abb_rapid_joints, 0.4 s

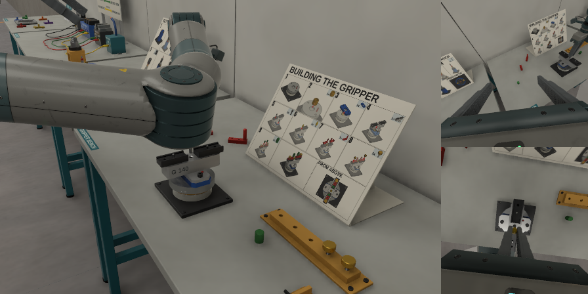R joints 80 33 -77 103 -96 99 68, 601 -152 952, 0 0 -100, 0 -100 0, 12. L joints 53 71 -7 144 -94 93 40, 481 332 1194, 71 -24 -66, -36 -93 -4, 128. Torso joints 702. Base. Camera 229 -941 1353, 45 78 -43, 87 -50 0
T_ROB_R: MoveAbsJ [80.2,33.3,-76.6,102.5,-96.4,99.5,67.5], vmax, fine, tool0;
T_ROB_R: g_MoveTo 12.4;
T_ROB_L: MoveAbsJ [53.1,70.8,-7.4,144.2,-94.3,93.0,40.0], vmax, fine, tool0;
T_ROB_L: g_MoveTo 128.0;
Set_torso [701.8];
Set_base [0.0,0.0,0.0];

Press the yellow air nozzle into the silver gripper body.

T_ROB_R: MoveAbsJ [79.9,33.4,-76.8,102.5,-96.8,99.2,66.8], vmax, fine, tool0;
T_ROB_R: g_MoveTo 0.0;
